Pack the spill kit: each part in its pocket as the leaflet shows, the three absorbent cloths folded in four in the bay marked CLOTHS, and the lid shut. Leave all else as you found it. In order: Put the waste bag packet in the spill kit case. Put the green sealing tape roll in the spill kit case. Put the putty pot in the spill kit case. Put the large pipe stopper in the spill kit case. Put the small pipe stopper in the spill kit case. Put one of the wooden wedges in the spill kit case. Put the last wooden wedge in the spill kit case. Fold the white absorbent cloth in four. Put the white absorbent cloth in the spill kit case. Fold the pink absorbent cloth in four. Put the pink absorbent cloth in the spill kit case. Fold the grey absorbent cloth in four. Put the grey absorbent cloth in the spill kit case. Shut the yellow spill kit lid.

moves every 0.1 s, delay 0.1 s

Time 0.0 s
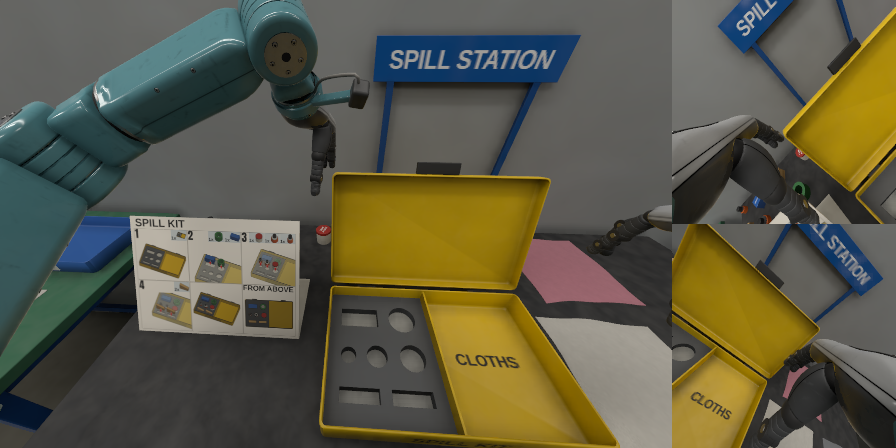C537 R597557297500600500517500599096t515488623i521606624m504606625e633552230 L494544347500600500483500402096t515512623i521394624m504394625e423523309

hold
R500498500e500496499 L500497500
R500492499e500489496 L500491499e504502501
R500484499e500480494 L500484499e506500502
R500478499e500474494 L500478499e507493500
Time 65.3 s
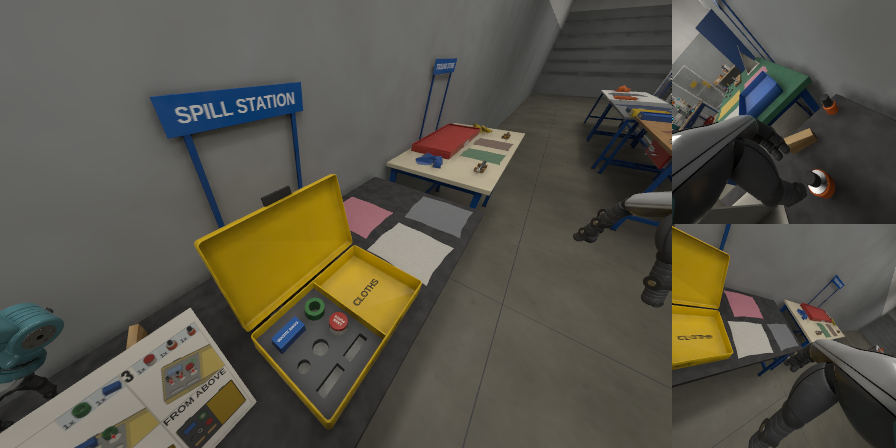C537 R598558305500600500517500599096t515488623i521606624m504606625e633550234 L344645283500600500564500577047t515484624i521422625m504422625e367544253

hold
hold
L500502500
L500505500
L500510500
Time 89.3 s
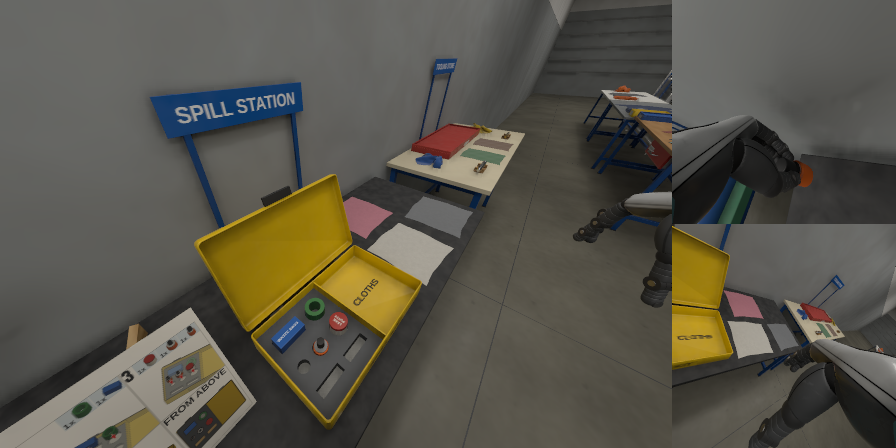C537 R598558305500600500517500599096t515488623i521606624m504606625e633549234 L306642287500600500599500511014t515469624i521439625m504439626e366544249

L536475526500506499500
L537476526500506499500
L537477525500506500500
L537477526500506500500
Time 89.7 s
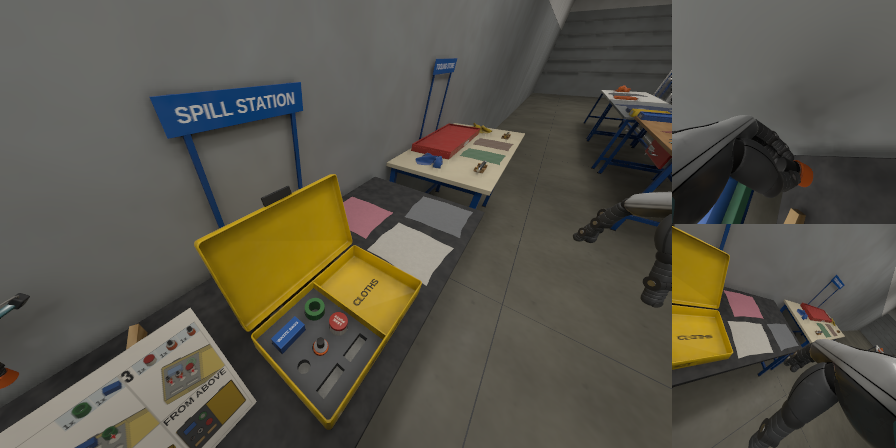C537 R598558305500600500517500599096t515488623i521606624m504606625e633549234 L321630298500600500600500502014t516468624i521439625m504440626e366538243

L537476525499506499500
L538476523499507499500
L539476522500509499500
L539475520500510499500
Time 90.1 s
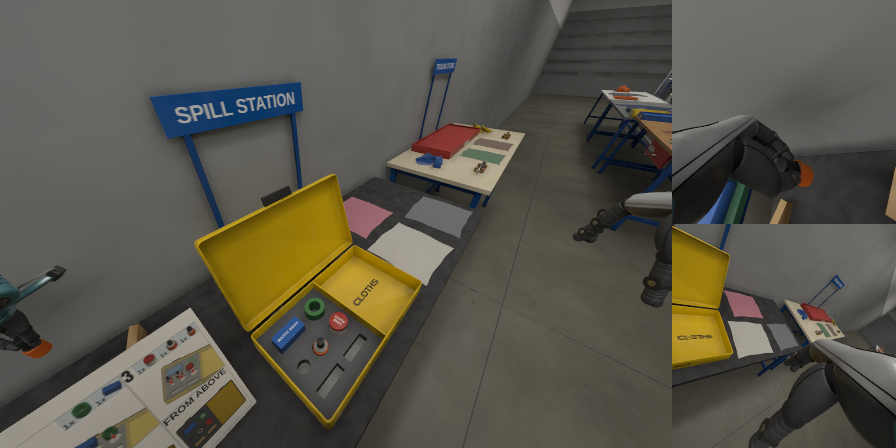C537 R598558305500600500517500599096t515488623i521606624m504606625e633549234 L337620308500600500600500492014t516468624i522439625m504440626e366537242

L539474518500511499500
L540474516500512500500
L540473514500513500500
L541472513500514499500
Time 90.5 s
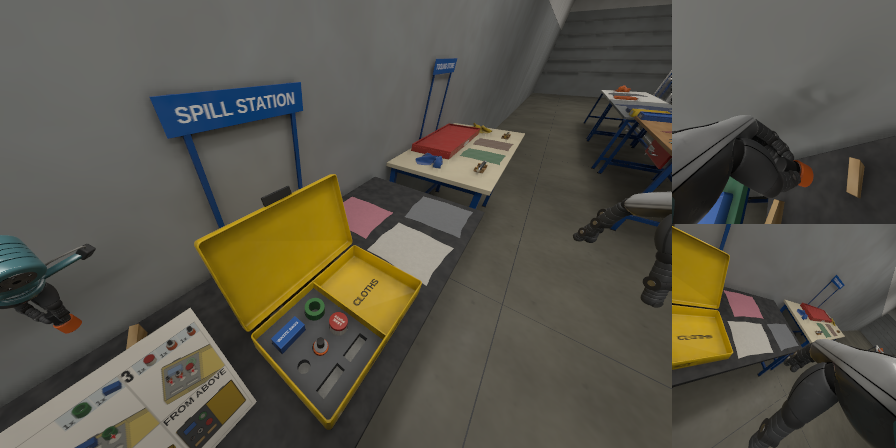C537 R598558305500600500517500599096t515488623i521606624m504606625e633549234 L354609316499600500597501476014t516468624i522439625m504440626e366536242

L541472511500515499500
L540472510499516500500
L540472510499516500500
L541472510500516499500
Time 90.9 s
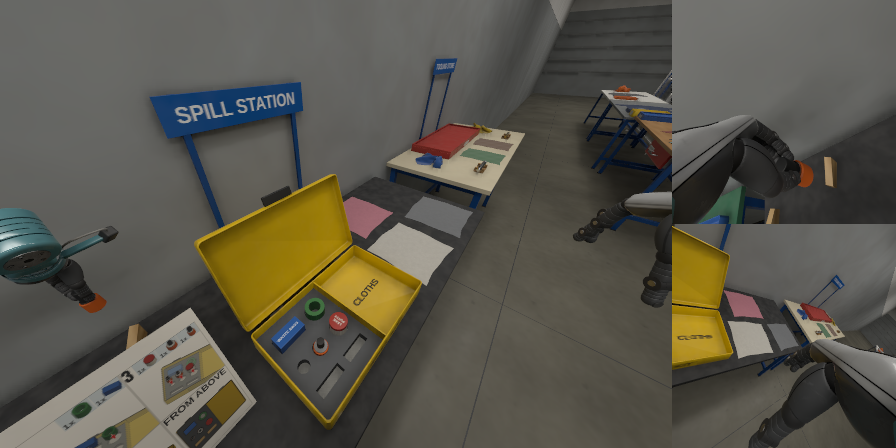C537 R598558305500600500517500599096t515488623i521606624m504606625e633549234 L371597321499600500590500456014t516468624i522439625m504439626e366536243

L541472509500516499500
L541472509500516500500
L541472509500516500500
L541473510500516499500
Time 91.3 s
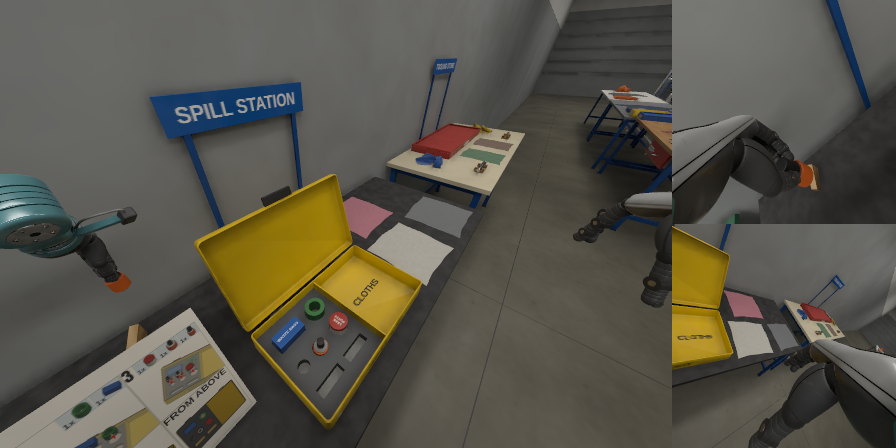C537 R598558305500600500517500599096t515488623i521606624m504606625e633549234 L389584325500600500577500436014t516468624i522439625m504439626e366538249

L541474510499516499500
L544477510499516500500
L546483510500514500500t500488497i499508498m500507497
L548493510500512500500e515507541
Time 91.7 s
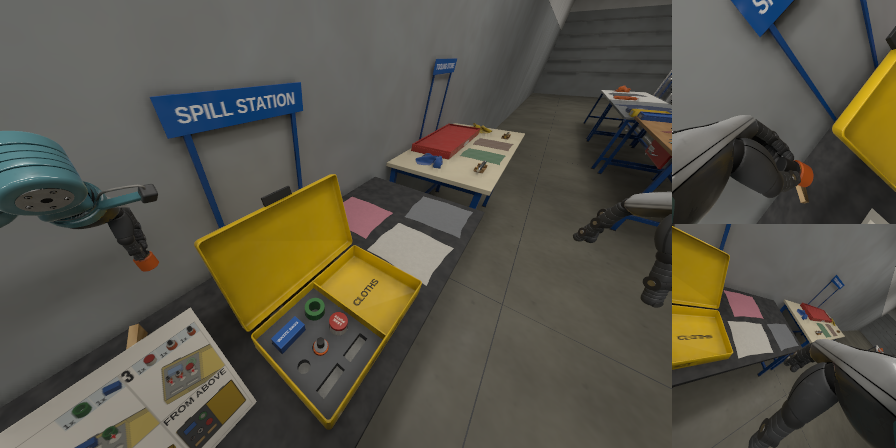C537 R598558305500600500517500599096t515488623i521606624m504606625e634549234 L407573329500600500559500419014t516468624i522439625m504439626e369541261

L548501511500510500500e518506541
L547511510500507500500
L544520509500504499500
L541528508
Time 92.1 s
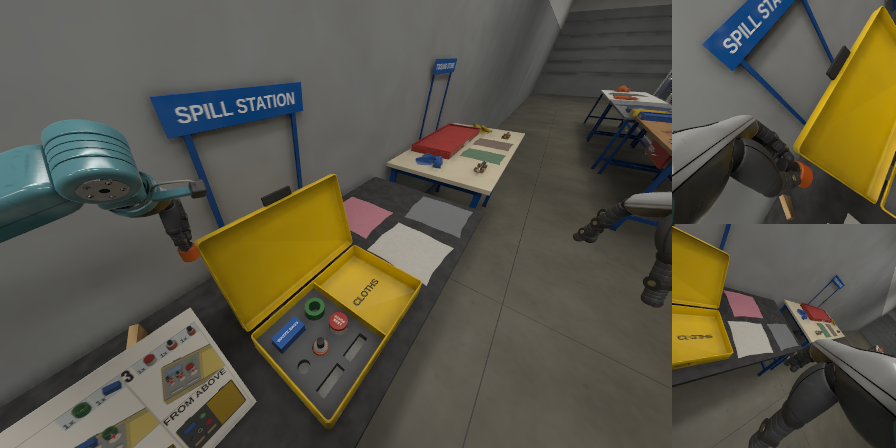C537 R598558305500600500517500599096t515488623i521606624m504606625e633549234 L427573333499600500547500412014t515469624i521440625m503440626e376544279

L538532507
L537535505500499500500
L536535505
L535536502500499500500e529515522
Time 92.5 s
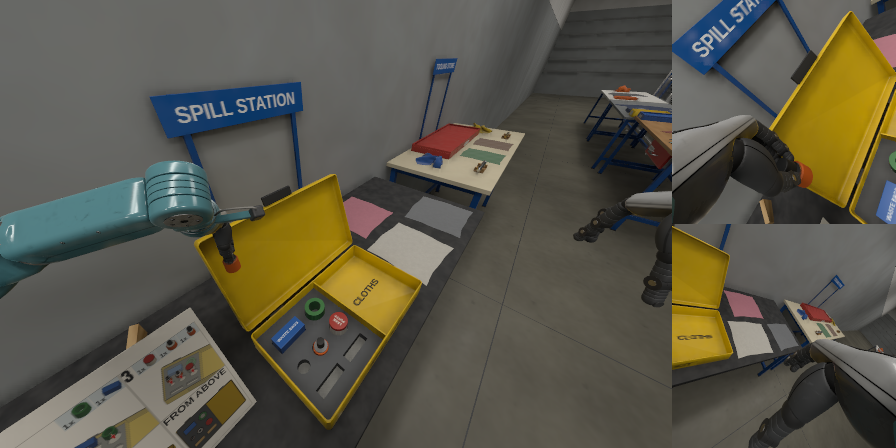C537 R598558305500600500517500599096t515488623i521606624m504606625e633549234 L444586336500600499546499411014t515469624i521440625m503440626e387552292

L534537498500498500500e527513519
L532537492501497499500e527511517
L531537487501497499500e527509516
L528537482500497500500e526505515
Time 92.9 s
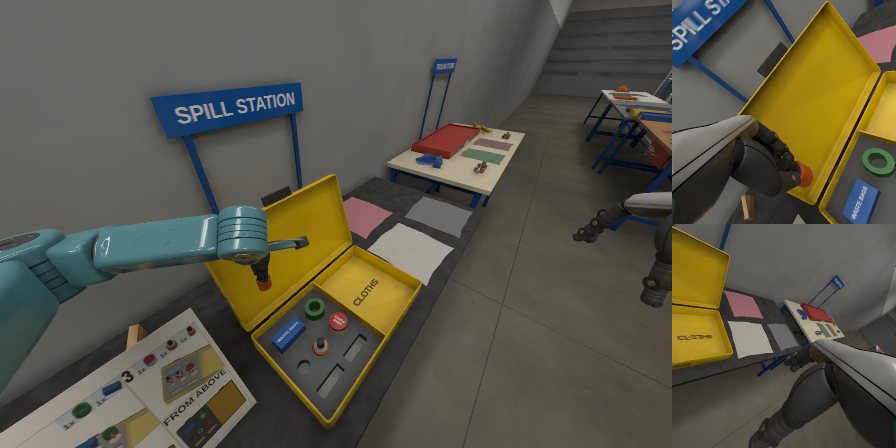C537 R598558305500600500517500599096t515488623i521606624m504606625e633549234 L459602336500600499549500413014t515469624i521440625m503440626e399558301

L525537478500497500500e529500515
L522536473500496500500e529500514
L519535471500496500500e529507511
L517537472500496500500e527519505
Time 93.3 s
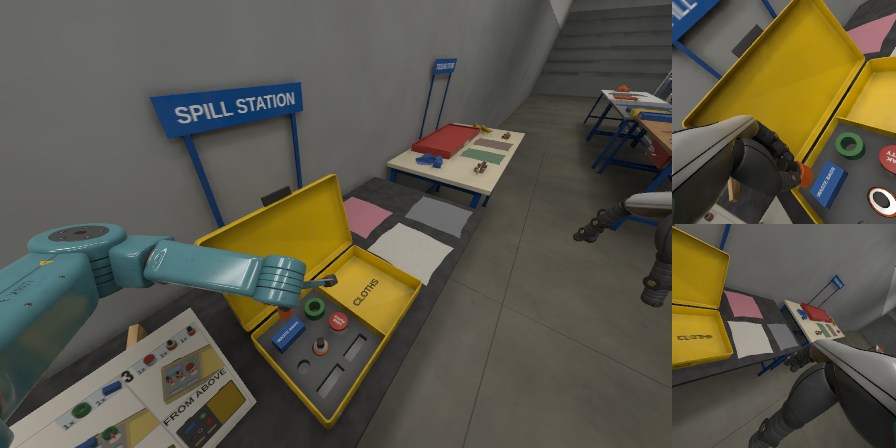C537 R598558305500600500517500599096t515488623i521606624m504606625e633549234 L470618326500600500553500415014t515469624i521440625m503440626e412559307

L515540475500497500500e524527500
L512543479500498499500e521529496
L509545484499498499500
L506540490
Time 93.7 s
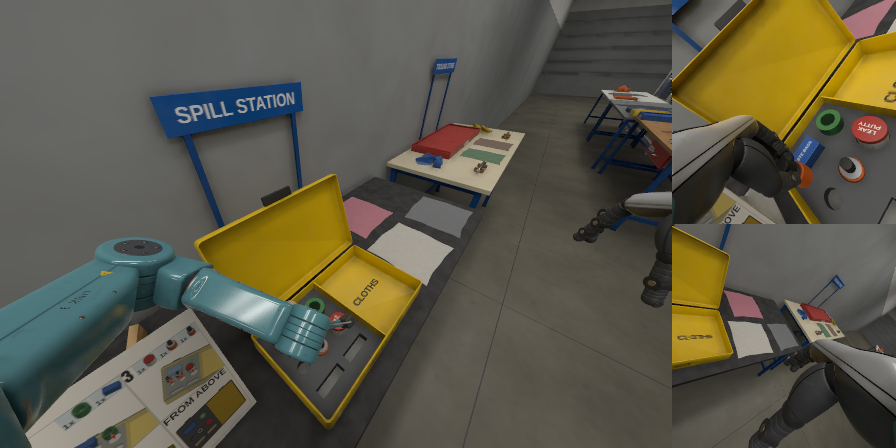C537 R598558305500600500517500599096t515488623i521606624m504606625e633549234 L476635316500600500557500418014t515469624i521440625m503440626e422569308

L503532495500499500500
L501522498
L500513500
L500506500
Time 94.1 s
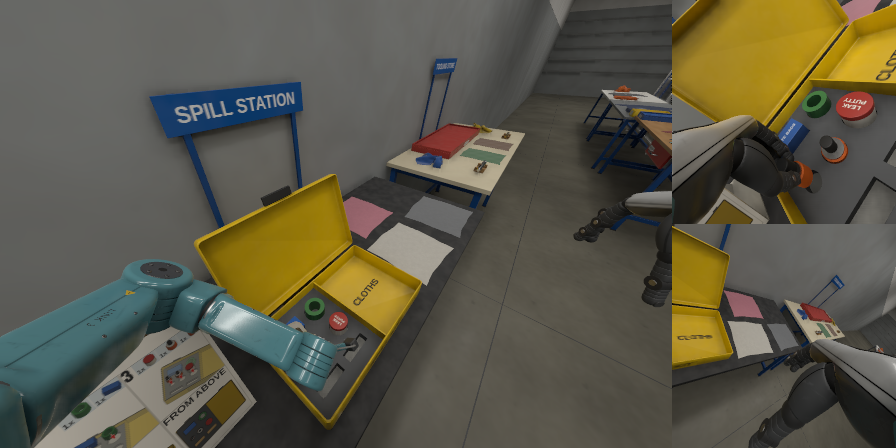C537 R598557305500600500517500599096t515488623i521606624m504606625e633549234 L478649313500600500558500419014t515469624i521440625m503440626e426578305

hold
hold
L500499500
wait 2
L501501500t499486496m501506497
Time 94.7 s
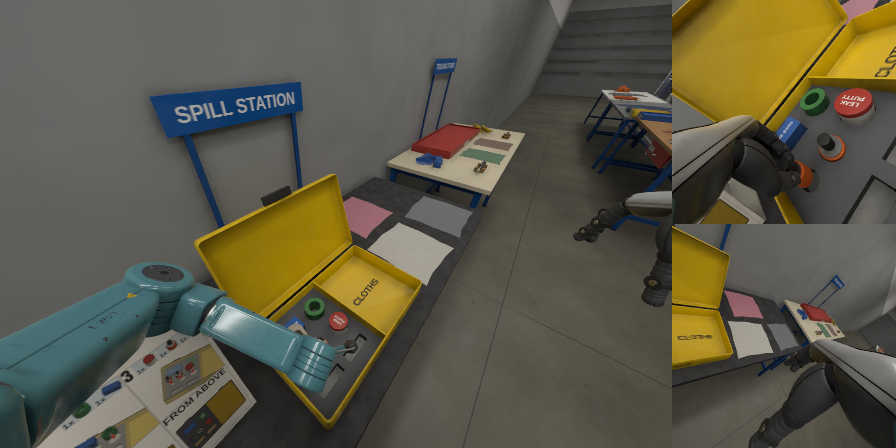C537 R598557305500600500517500599096t515488623i521606624m504606625e633549234 L478651313500600500558500419014t515469624i521440625m503440626e426578304

L502503499
L502504498
L501505498
L501506499e503500500
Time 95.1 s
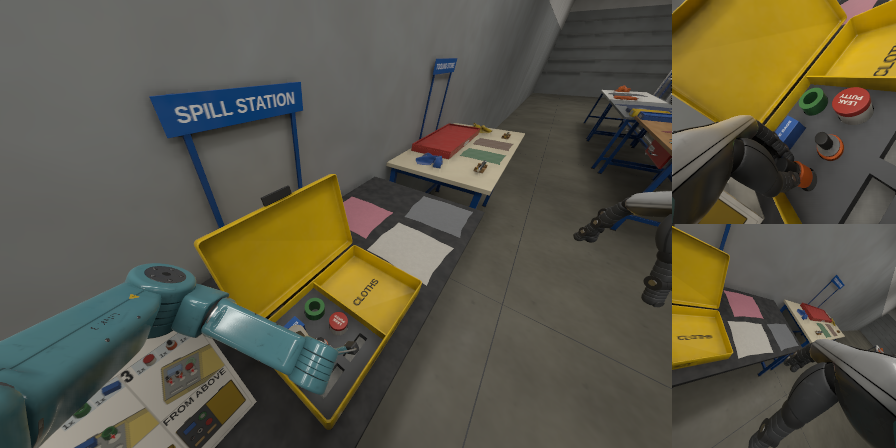C537 R598557305500600500517500599096t515488623i521606624m504606625e633549234 L479652312500600500558500419014t514469624i521440625m504440625e427579304

L500506500
L500505501
L500506500
L500506500
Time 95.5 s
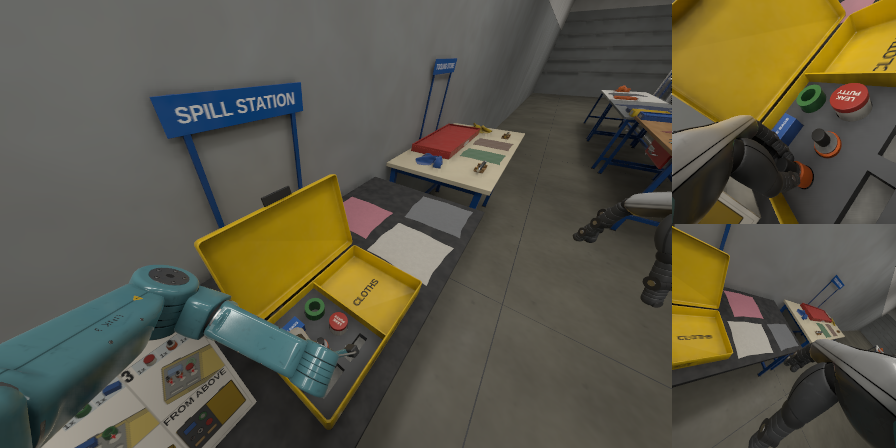C537 R598558305500600500517500599096t515488623i521606624m504606625e633549234 L479655312500600500558500419014t514469624i521440625m504440625e428580304

L500506500
L500505500t501487496
L500505499
L500506499
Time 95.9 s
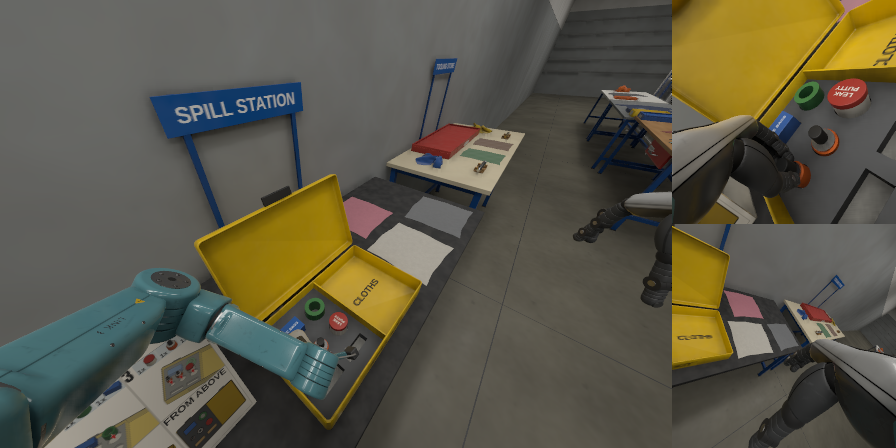C537 R598558305500600500517500599096t515488623i521606624m504606625e633549234 L479657312500600500558500419014t514469624i521440625m504440625e428581303

L500506500
L500506500
L500505500
L500504500
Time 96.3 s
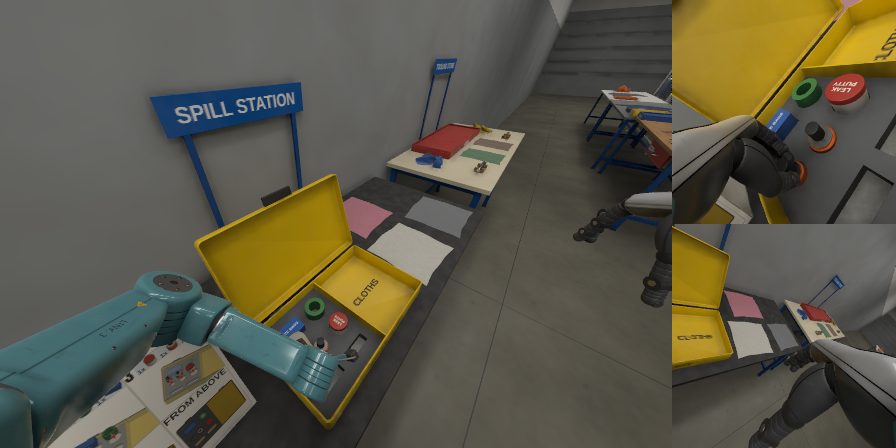C537 R598558305500600500517500599096t515488623i521606624m504606625e633549234 L479660312500600500558500419014t515469624i521440625m504440625e429582303

L500500500
hold
hold
hold
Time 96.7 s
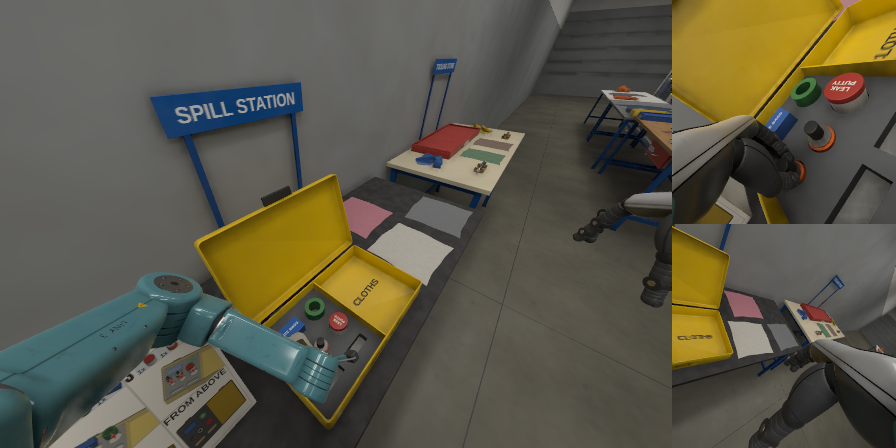C537 R598558305500600500517500599096t515488623i521606624m504606625e633549234 L479660312500600500558500419014t515469624i521440625m504440625e429583302

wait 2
Lt502487496m501505498
Lt501494498i500503499m500502499
Lt499500500i500499500m499500500
Lt499501500m500499500
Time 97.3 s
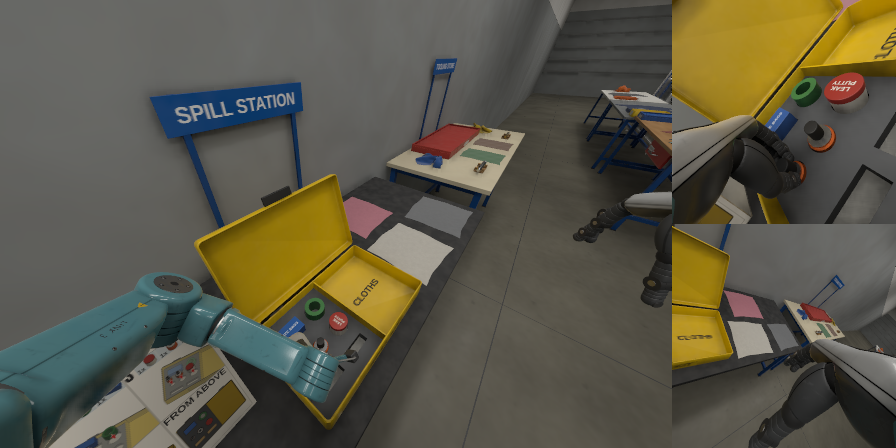C537 R598558305500600500517500599096t515488623i521606624m504606625e633549234 L479660312500600500558500419016t515470624i521440625m504440625e429583302

Lt500501500i500498500m500498500
Lt500502500i500498500m500498500
Lt500503500i500497500m500497500
Lt500508500i500491500m500490500
Li500490500m500490500
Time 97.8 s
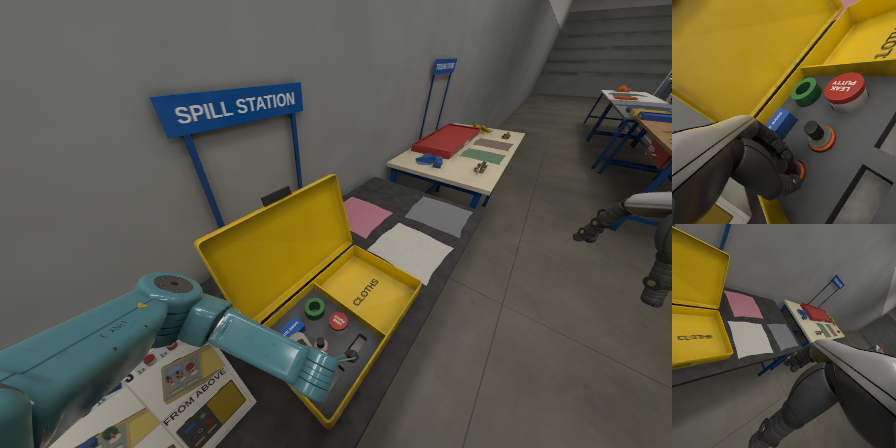C537 R598558305500600500517500599096t515488623i521606624m504606625e633549234 L479660312500600500558500419022t515474625i521436625m504436625e429583302

hold
hold
hold
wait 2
L500495500t501502500i500497500m501497500
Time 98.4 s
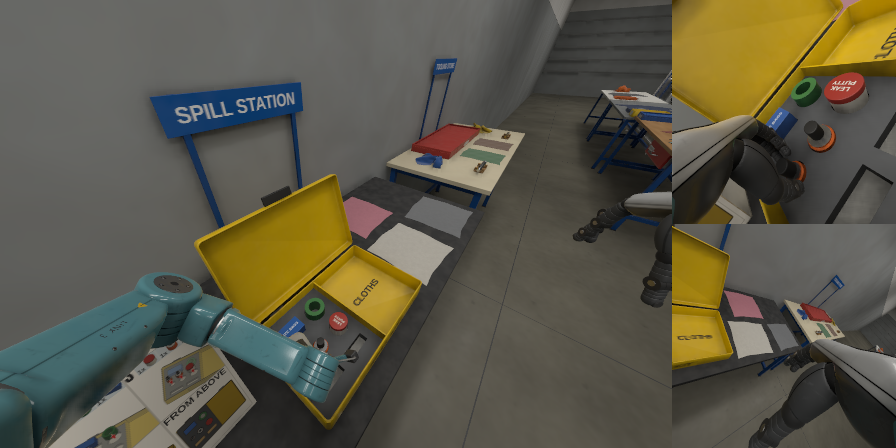C537 R598558305500600500517500599096t515488623i521606624m504606625e633549234 L479660312500600500558500419037t515480624i521427625m504427625e429583302

L499487501t501505500i500495500m501495500
L498476502m500495500
L496466503500499500500t500503500
L490458506500497501500e487478509
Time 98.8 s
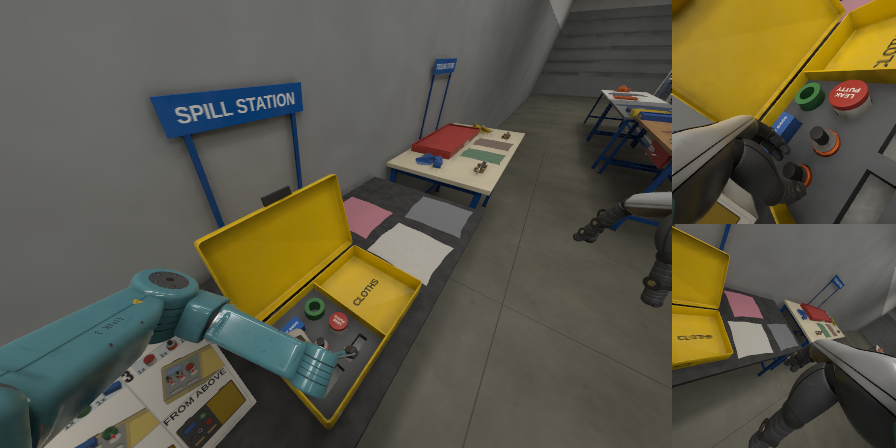C537 R598558305500600500517500599096t515488623i521606624m504606625e633549234 L479655313500600500558500419045t515483624i521423625m504423625e427580303

L485455509500496501500e483474508
L480455513500495500500e477473505
L476457516500494500500e474474502
L474459517500494500500e475468502
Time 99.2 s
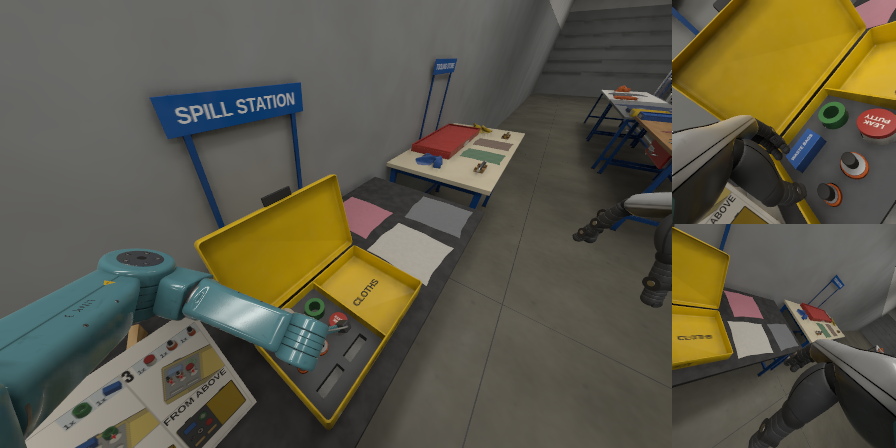C537 R598558305500600500517500599096t515488623i521606624m504606625e633549234 L473636316500600500562500422047t515484624i521422625m504422625e419570306

L473459517500494501500e478456504
L472459515499493501500e477453501
L471460513499493500500e476455495
L468461511500493500500e473458489
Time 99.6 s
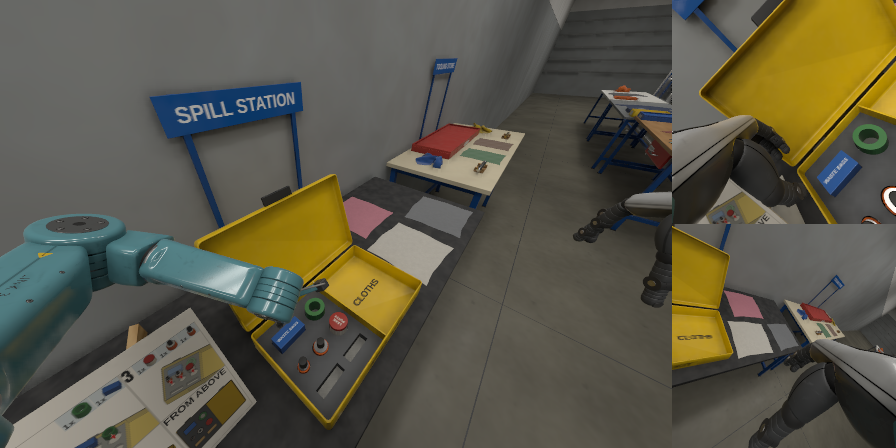C537 R598558305500600500517500599096t515488623i521606624m504606625e633549234 L461618323500600500569500428047t515484624i521422625m504422625e408553307

L466461508500493501500e474463485
Re500501500 L465462505500493501500e472467480
Re500500500 L463464503500493500500e471472475
L459469500499492500500e468481470
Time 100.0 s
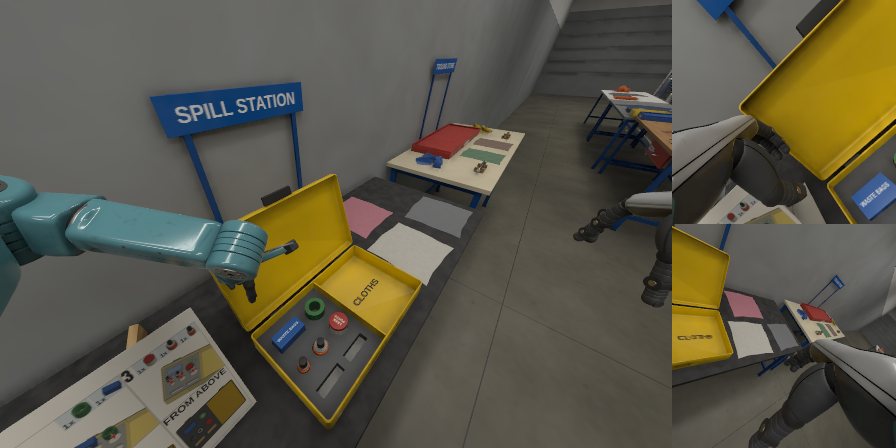C537 R598558305500600500517500599096t515488623i521606624m504606625e633550234 L447601327500600500576500436047t515484624i521422625m504422625e396537300

L456476498499491501500
L453487496498490501500
L450497493498489501500
L450508491498489502500
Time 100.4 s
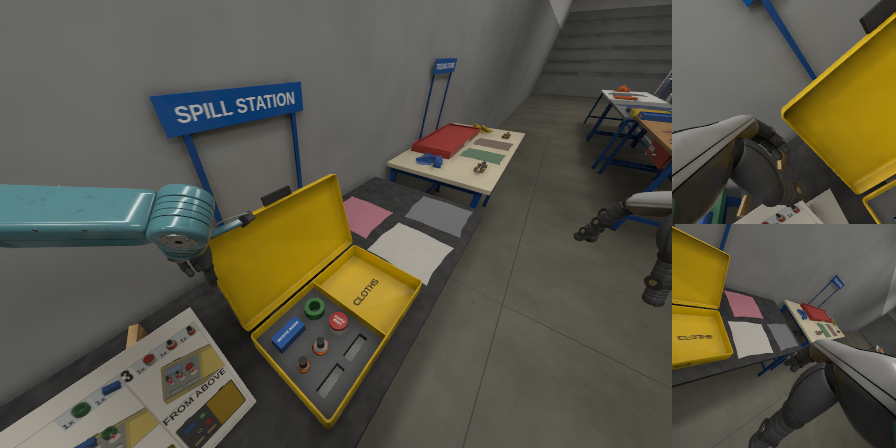C537 R598557305500600500517500599096t515488623i521606624m504606625e633549234 L428591326500600499584499446047t515484624i521422625m504422625e383533287

L452516490497489502500
L454521490497489501500
L455523490497490501500
L454523489497490502500
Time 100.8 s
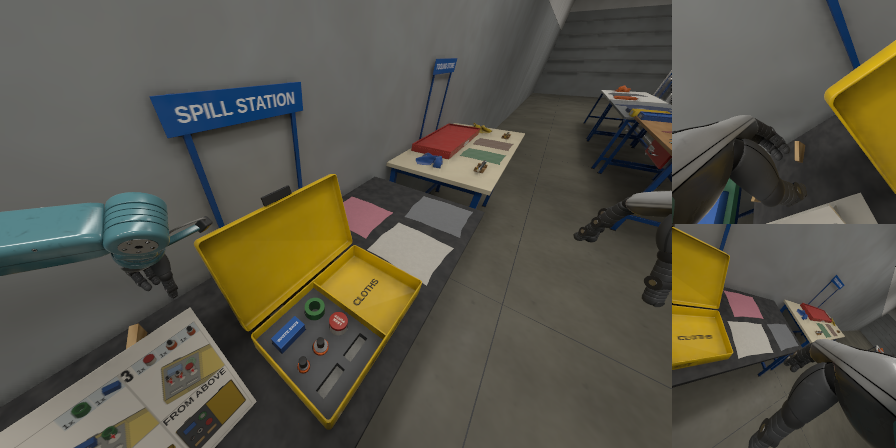C537 R598557305500600500517500599096t515488623i521606624m504606625e633549234 L407596322499600495592498461047t515484624i521422625m504422625e373539272

L454522489498489502500
L455522489498489501500
L454522489497490501500
L454522488497490501500
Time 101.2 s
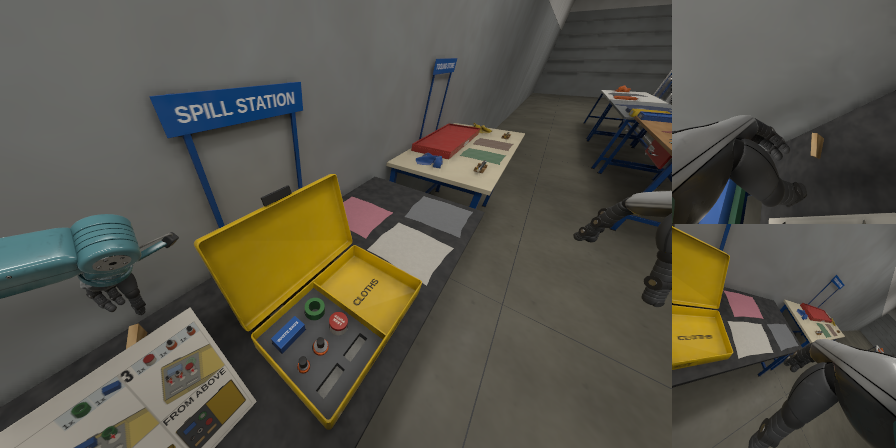C537 R598557305500600500517500599096t515488623i521606624m504606625e633549234 L388606317499600491597499475047t515484624i521422625m504422625e368544259

L455522487498489501500
L457523484498488501500
L459523480497487501500
L461523476497486501500
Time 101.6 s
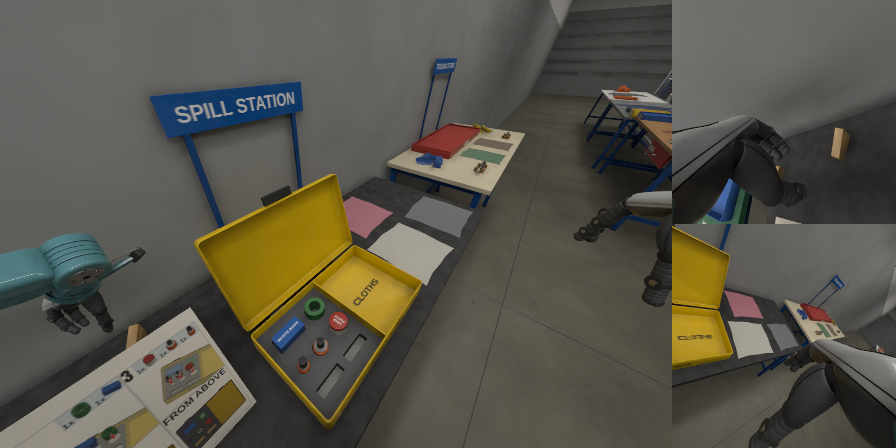C537 R598557305500600500517500599096t515488623i521606624m504606625e633549234 L369616311500599486600499492047t515484624i521422625m504422625e366546251

L463523473497486500500
L465524470497486500500
L468524467497485500500e500504488
L471523464497484500500e499501490
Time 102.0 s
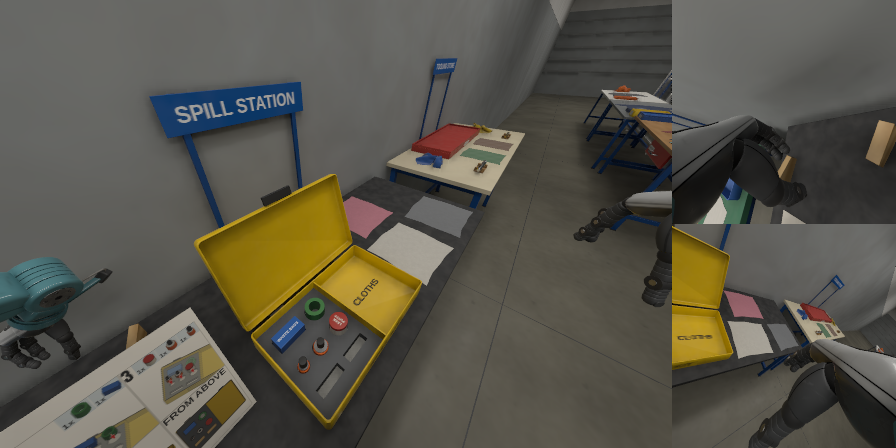C537 R598557305500600500517500599096t515488623i521606624m504606625e633549234 L352626299504598481599499513047t515484624i521422625m504422625e366546247

L473522462497484499500
L473522461497484499500
L474523462497484499500e499496503
L474523461497484500500e500494508
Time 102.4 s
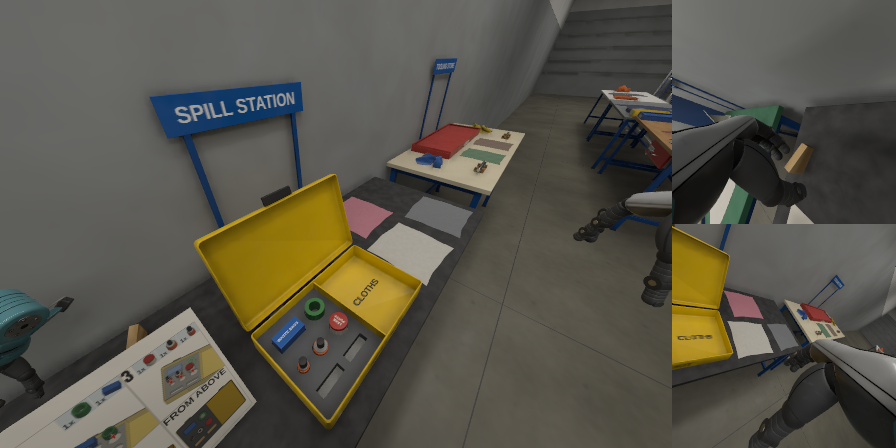C537 R598558305500600500517500599096t515488623i521606624m504606625e633550234 L341636283510597479593498536047t515484624i521422625m504422625e366546243

L474521463497485500500e500497512
L478518468497487500500e501500513
L483514475498490500500e501502512
L488509483499493500500e501503509
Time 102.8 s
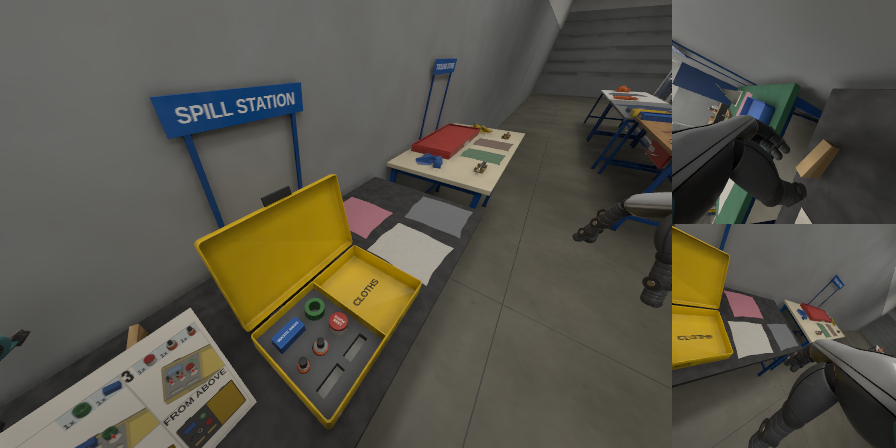C537 R598558305500600500517500599096t515488623i521606624m504606625e633550234 L330645268516596477583500556047t515484624i521422625m504422625e366545248

L493506490499496500500e501502507
L497503496
hold
hold
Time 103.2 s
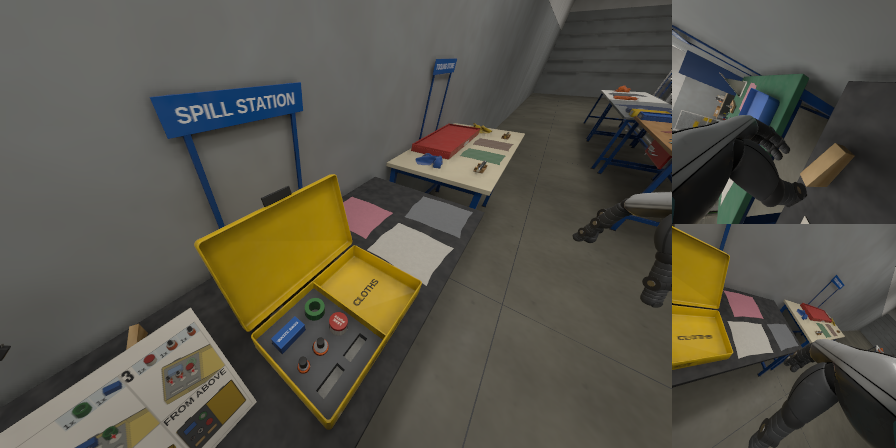C537 R598558305500600500517500599096t515488623i521606624m504606625e633550234 L327648263517596477579500561047t515484624i521422625m504422625e366546251

hold
L500503500
L500507499
L500513499
L500518499
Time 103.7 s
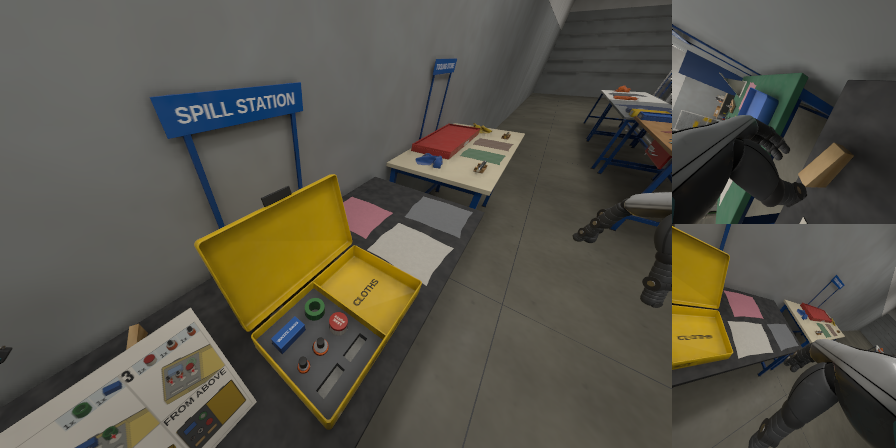C537 R598558305500600500517500599096t515488623i521606624m504606625e633550234 L327651262517596477579500561047t515484624i521422625m504422625e367547252

L500523499
L500525499500500499500e507519517
L500522499
L500518498
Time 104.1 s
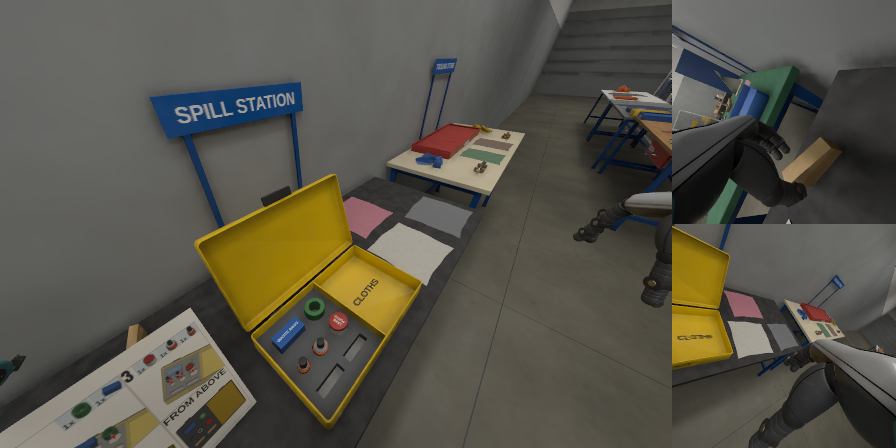C537 R598558305500600500517500599096t515488623i521606624m504606625e633549234 L327660262518595477579500561047t515484624i521422625m504422625e369553260

L500512500
L500507500
L500503500
hold
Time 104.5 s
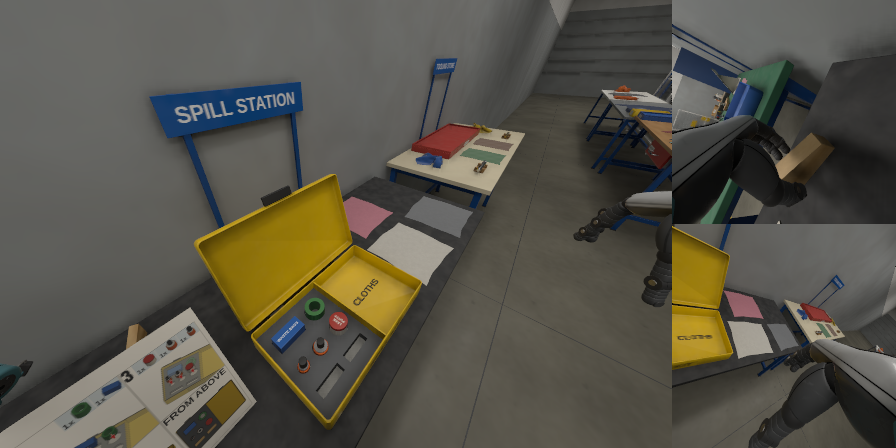C537 R598557305500600500517500599096t515488623i521606624m504606625e633550234 L327665262518596477579500561047t515484624i521422625m504422625e371558263

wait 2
Lt500494500i500505500m500505500
hold
Lt500494500i500505500m500505500
Lt500496500i500505500m500505500
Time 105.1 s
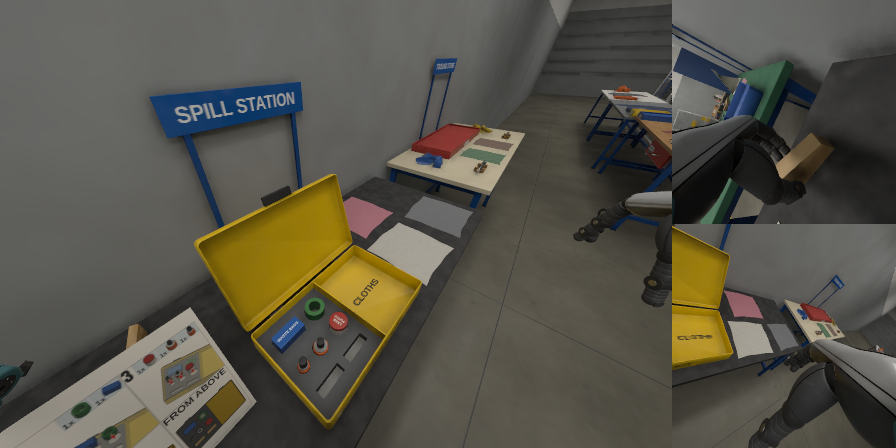C537 R598558305500600500517500599096t515488623i521606624m504606625e633550234 L327665262518596477579500561040t515480625i521426625m504425625e371558263

Lt500496500i500505500m500505500
Lt500496500i500505500m500505500
Lt500496500i500505500m500505500
Lt500495500i500505500m500505500
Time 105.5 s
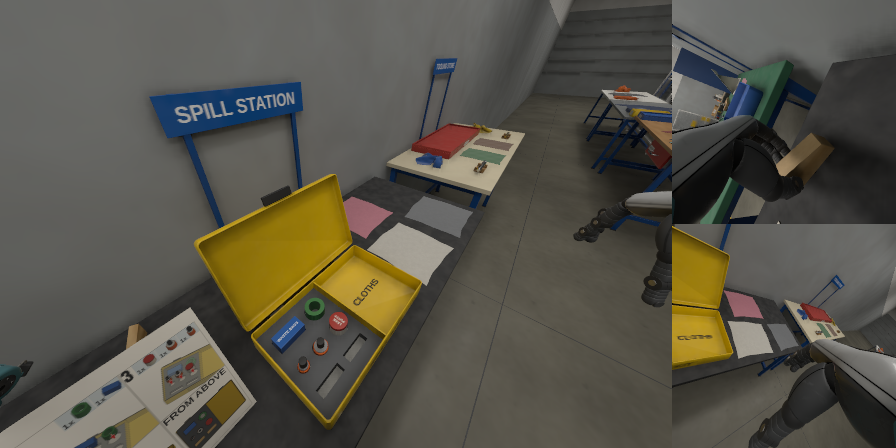C537 R598558305500600500517500599096t515488623i521606624m504606625e633550234 L327665262518596477579500561029t516476625i521432625m504431625e371558263

Lt500495500i500505500m500505500
Lt500495500i500505500m500505500
Lt500497499i500502499m500501499
Lt500489497i500506498m500503499
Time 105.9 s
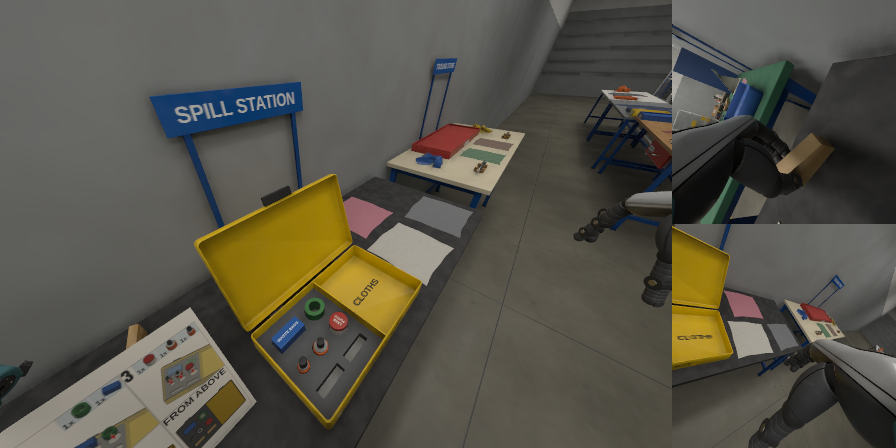C537 R598558305500600500517500599096t515488623i521606624m504606625e633550234 L327664262518596477579500561021t516472625i521437626m504436626e371558263

Lt501481494i499510496m500505497
Lt502480493i499512496m500506497
Lt502480494i499513496m501507497
hold
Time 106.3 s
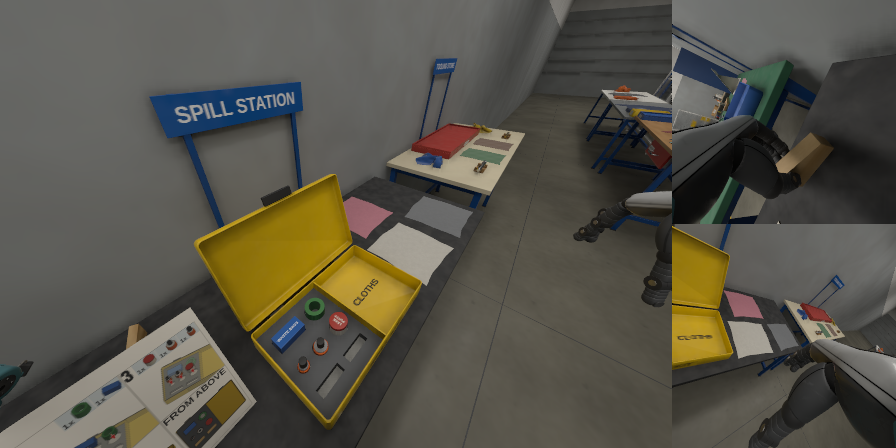C537 R598557305500600500517500599096t515488623i521606624m504606625e633550234 L327665262518596477579500561019t515470624i521437625m504436625e371558263

hold
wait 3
L500495500
L500488501
L502477503
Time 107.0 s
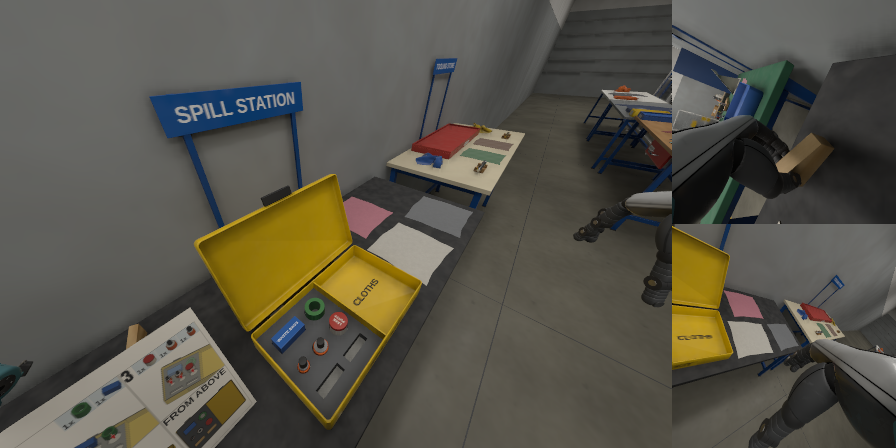C537 R598557305500600500517500599096t515488623i521606624m504606625e633550234 L327664262518596477579500561019t515470624i521437625m505436625e371557263

L505467506500502500500
L510462514500505500500
L515463523500509500500
L521470532500512500500
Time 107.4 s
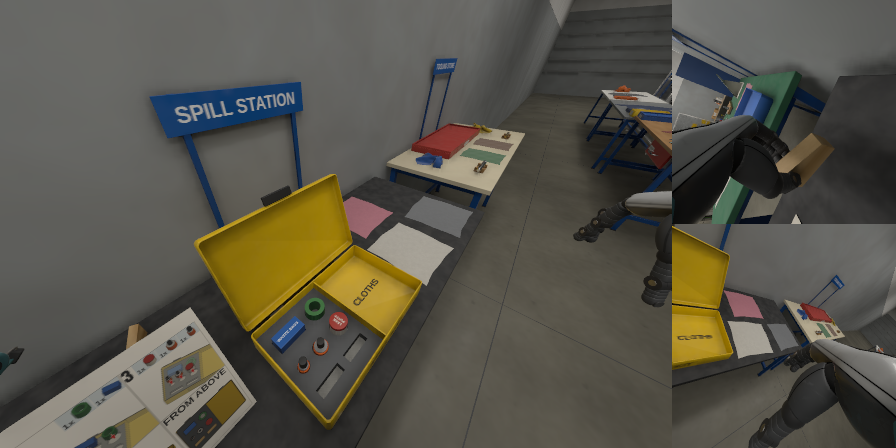C537 R598557305500600500517500599096t515488623i521606624m504606625e633550234 L329651265517596476581500558019t515470624i521437625m505436625e367547254

L525479538500514500500
L528486542500516499500
L529491543500516499500
L529492543500516500500
